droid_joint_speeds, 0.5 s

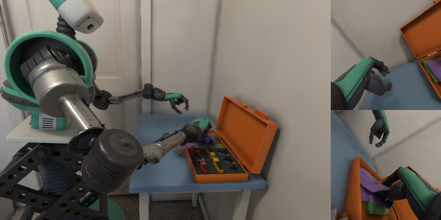R joints 48 52 -63 101 4 -4 33, 597 -95 812, 64 26 -72, 38 71 59, 0, tips 14 36 125, 24 48 125, 7 49 126, -10 41 60, -21 40 54. L joints 27 32 -35 119 -11 -60 55, 582 121 865, 53 -7 -84, -85 -4 -53, 25, tips 15 -27 124, 24 -66 126, 7 -67 125, -10 -40 66, -21 -39 60. Torso joints 203. Base. Camera 196 -760 1175, 29 90 -31, 95 -30 3

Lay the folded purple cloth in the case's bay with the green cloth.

[0.00, 0.00, 0.00, 0.00, 0.00, 0.00, 0.00, 0.68, 0.000, -0.048, 0.004, 0.004, 0.050, 0.006, 0.001, 0.056, 0.004, 0.000, -0.002, 0.011, 0.000, -0.006, 0.009, 0.00, 0.00, 0.00, 0.00, 0.00, 0.00, 0.00, 0.74, 0.000, 0.000, 0.000, 0.000, 0.000, 0.000, 0.000, 0.000, 0.000, 0.000, 0.000, 0.000, 0.000, 0.000, 0.000, 0.000, 0.000, 0.000, 0.000]
